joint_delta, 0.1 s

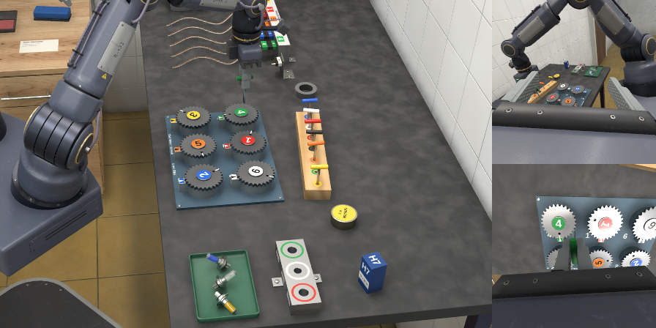R joints -20 47 -39 70 8 67 24, 576 -258 166, 0 0 -100, -57 -82 0, 9. L joints 13 21 7 103 58 90 40, 398 78 366, -19 -98 -7, -94 20 -28, 110. Torso joints 515. Camera -715 -1305 1271, 60 48 -63, 64 -76 3

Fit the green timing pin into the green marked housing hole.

R467528503511511478501491 L500500500500500500501500
